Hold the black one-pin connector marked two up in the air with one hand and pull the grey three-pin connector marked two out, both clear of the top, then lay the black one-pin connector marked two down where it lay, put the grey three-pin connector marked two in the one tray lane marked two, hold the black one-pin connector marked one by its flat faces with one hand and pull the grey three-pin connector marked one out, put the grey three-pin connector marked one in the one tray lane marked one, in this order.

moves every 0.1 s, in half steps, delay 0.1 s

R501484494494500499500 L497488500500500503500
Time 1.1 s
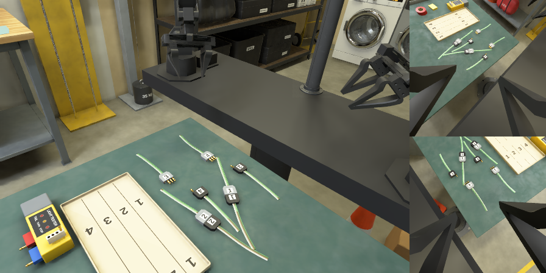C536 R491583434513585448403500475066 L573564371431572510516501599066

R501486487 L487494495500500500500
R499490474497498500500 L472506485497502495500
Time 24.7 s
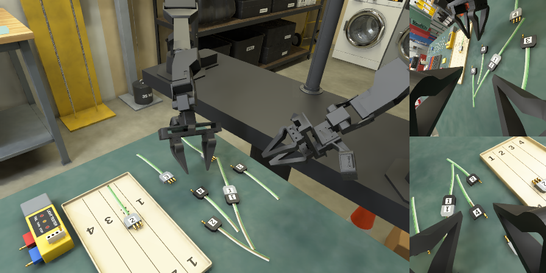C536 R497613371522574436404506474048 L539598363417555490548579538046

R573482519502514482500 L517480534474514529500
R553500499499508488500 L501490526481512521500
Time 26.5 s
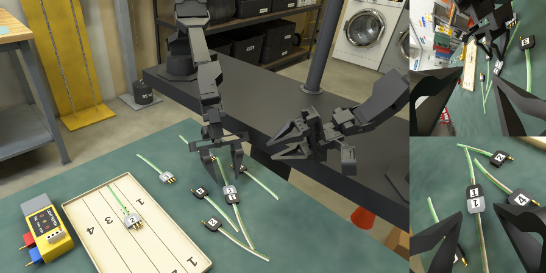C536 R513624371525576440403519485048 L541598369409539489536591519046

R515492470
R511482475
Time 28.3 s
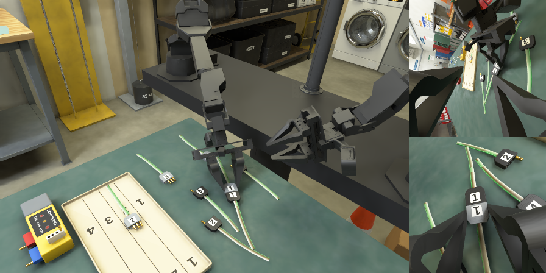C536 R516624368526576441404521484032 L541597369409539489536591519046

R516354518496480466500
R514378520494482465500
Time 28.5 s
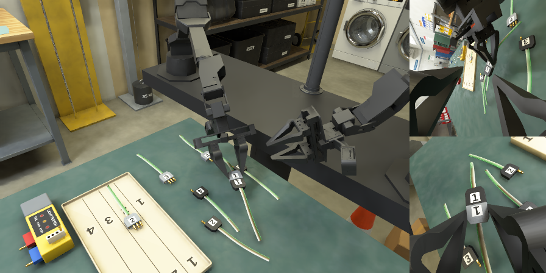C536 R518613369534574442406526478032 L541597369409539489536591519046

R516394518492484469500
R515408511490488475500
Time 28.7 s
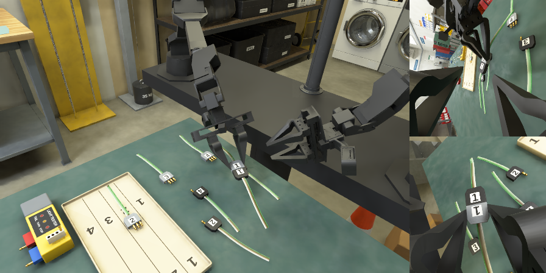C536 R519608371543572445410534474032 L541597369409539489536591519046

R511420505490492483500
R504430499
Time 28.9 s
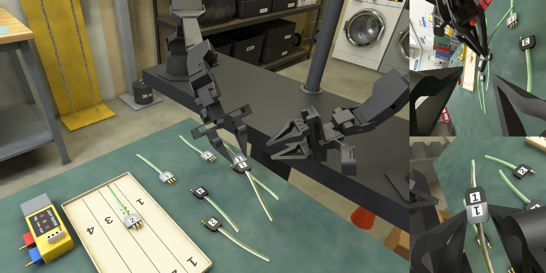C536 R520604373550568447414540470032 L541597369409539489536591519046

hold
R497440495489500495500
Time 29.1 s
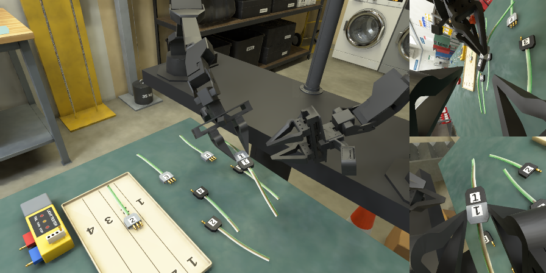C536 R521603373553567448416543468032 L541597369409539489536591519046

hold
hold
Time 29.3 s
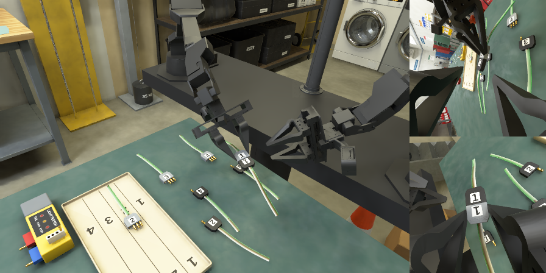C536 R522603374554567449416544468032 L541597369409539489536591519046

hold
L481492504497502510500
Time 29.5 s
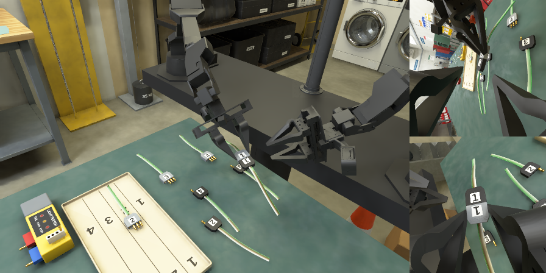C536 R522602374555566449416544468032 L541597369409539489536591519046

L471502508494502516500
L458512503490500527500
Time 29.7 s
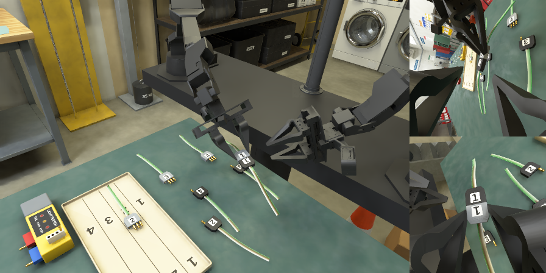C536 R522602374555566449416544468032 L540598369408539489536591519046

L447516498489500533490
L440514496490500531500
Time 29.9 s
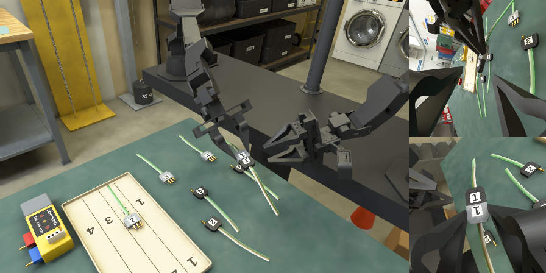C536 R522602374555566449416544468032 L538600369407535488532593517046

L440510496493502525500
L445504492
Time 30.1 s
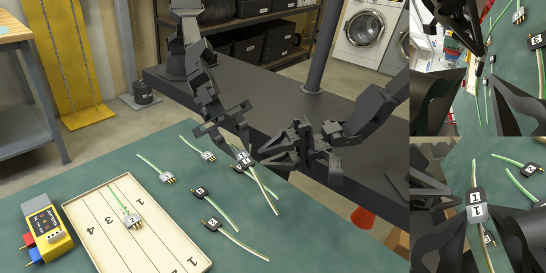C536 R522602374555566449416544468032 L535602369405527487525596514036

L454498494
L467492494
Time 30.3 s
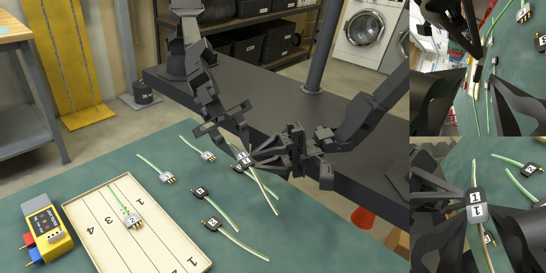C536 R522602374555566449416544468032 L531604368404523487522597512036

hold
hold
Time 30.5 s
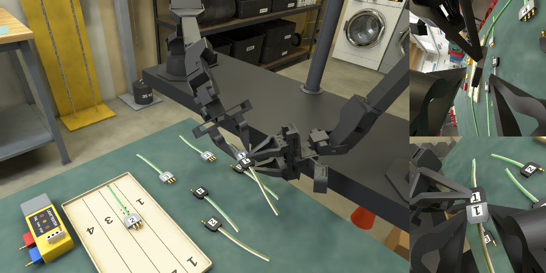C536 R522602374555566449416544468032 L528605368403522487521597511036

hold
hold
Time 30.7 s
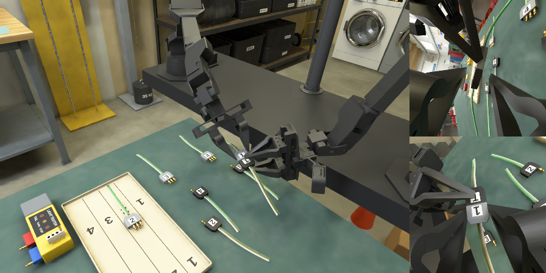C536 R522602374555566449416544468032 L528605368403522487521597511036

L489484498501498504464
hold
hold
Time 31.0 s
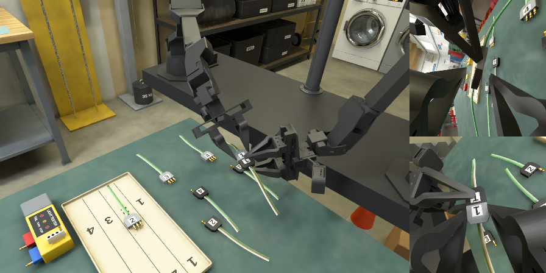C536 R522602374555566449416544468032 L528605368403522487521597511031

L492486499501500504500
R495444493
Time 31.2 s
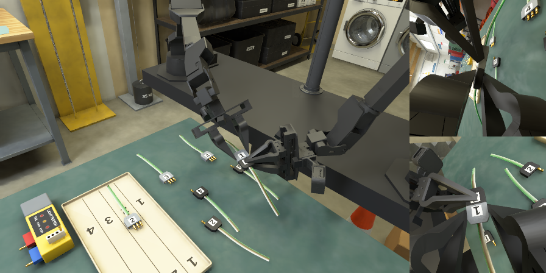C536 R521603374554566449416544468032 L528605368403522487521597512009

hold
hold
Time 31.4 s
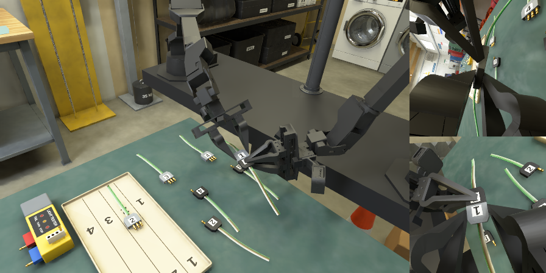C536 R521603374554566449416544468032 L528605368403522487521597512009

hold
R486460498494502499500 L497492478501494502500
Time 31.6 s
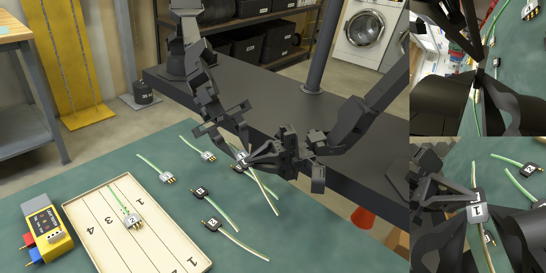C536 R521603374555566449416544468032 L528605368403522487521597512009

R478476501498502501500 L501498457501486502500
R473490504501502502500 L504500436503480500500
R467498506504502502500 L507502417503474500500
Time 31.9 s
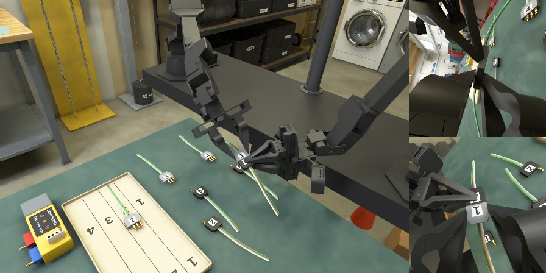C536 R521603374554566449416544468032 L528605368403523487521597512009

R464502508507502503500 L510502397504468499500
R460504509 L514502382504462499500
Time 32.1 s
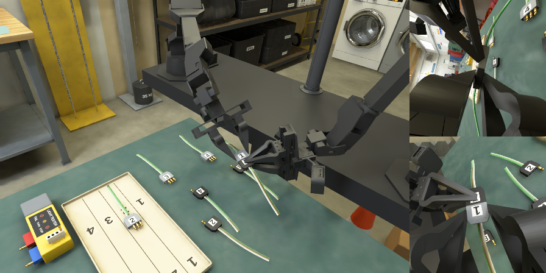C536 R521603374554567449416544468032 L528606368403523487521597512009

R458506510507500503500 L516504371504460499500
R455508510507500503500 L519504361504456499500
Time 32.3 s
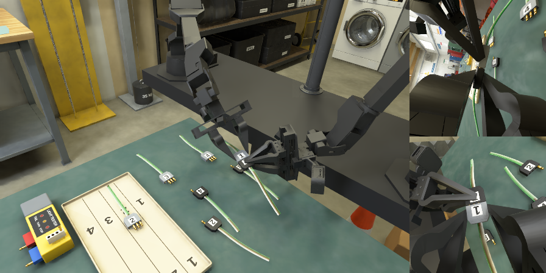C536 R521603374554567449416544468032 L528606368404523487521597512009

R455508513 L521506354504454499500
R454510511508502504500 L522506349504452499500
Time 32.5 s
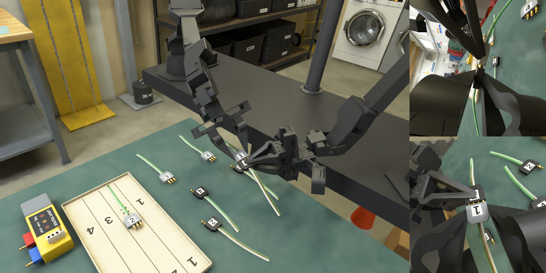C536 R520604374554567450416544468032 L528606366404524485522597513009

R466498504504502502500 L517500392
L507496468500490500500
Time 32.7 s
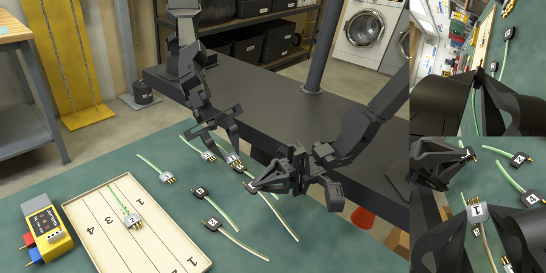C536 R515607376553570452415544471032 L531607349409525468520596519009

R500484500
hold
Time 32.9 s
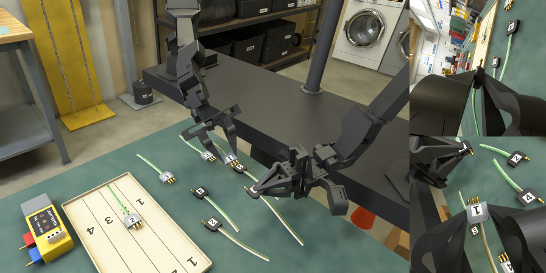C536 R515607376553571453415544471032 L531608348409525467520596519009

hold
hold
hold
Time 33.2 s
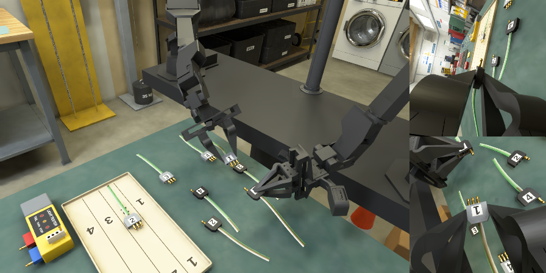C536 R515607376553571453415544471032 L531608348409526467520596520009

R481480487492500503500 L488478501501502502500
R459476477487496509500 L479468508506506498500
R428474461480492517500 L466468517513510491500
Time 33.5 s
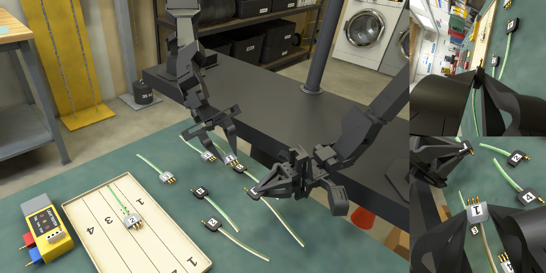C536 R515607376553571453415544470032 L531609348410527467521596520009

R400468446471488525500 L455470527517516483500
R381466437467486529500 L450480533517520473500
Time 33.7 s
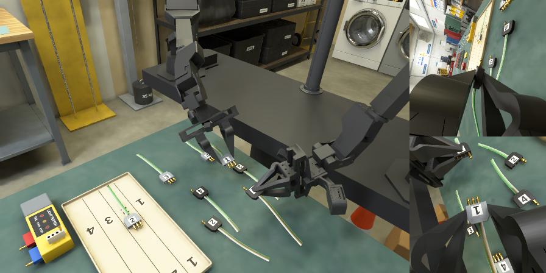C536 R512608375552571453415540467032 L530608349410531470525594522009

R376468436464484533500 L450488536518522467500
R379468437466484534500 L452500536516522464500
